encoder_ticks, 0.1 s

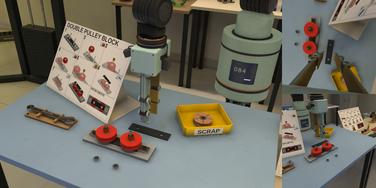R joints 17 43 100 0 36 -106, 795 -231 89, 1 0 -100, -100 1 -1, 52. Torso joints 152. Camera 1529 75 635, -78 -36 -52, -42 91 0
2239,2537,3185,2048,2461,838,52,152

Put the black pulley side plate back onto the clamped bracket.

2240,2557,3190,2049,2443,843,52,152
